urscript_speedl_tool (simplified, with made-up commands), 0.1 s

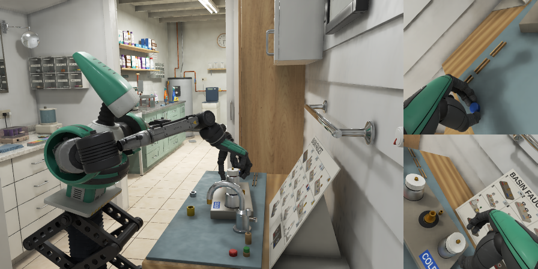R 97 322 1052, 2 100 0, 95 -2 32, 53, tips 15 12 125, 24 80 126, 6 80 125, -10 41 60, -22 40 54. L 173 445 1538, 3 100 -1, -90 4 43, 18, tips 16 -28 125, 24 -63 125, 6 -61 126, -10 -40 67, -22 -39 59. Base. Camera 470, 0 17 99, 100 2 0

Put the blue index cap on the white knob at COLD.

right: speedl(in_tool([-0.156, -0.085, -0.095, 0.01, 0.01, -0.70]), a=5)
right: rq_move(117)
right: set_thumb([0.000, 0.000, 0.000])
right: set_index([0.000, 0.000, 0.000])
right: set_middle([0.000, 0.000, 0.000])
right: set_ring([0.002, 0.010, 0.005])
right: set_little([-0.009, 0.008, 0.000])
left: speedl(in_tool([0.000, 0.000, 0.000, 0.00, 0.00, 0.00]), a=5)
left: rq_move(248)
left: set_thumb([-0.009, 0.038, -0.008])
left: set_index([0.000, 0.012, 0.000])
left: set_middle([0.000, -0.027, -0.006])
left: set_ring([0.000, 0.000, 0.000])
left: set_little([0.000, 0.000, 0.000])
set_base([0.000, 0.000, 0.00])
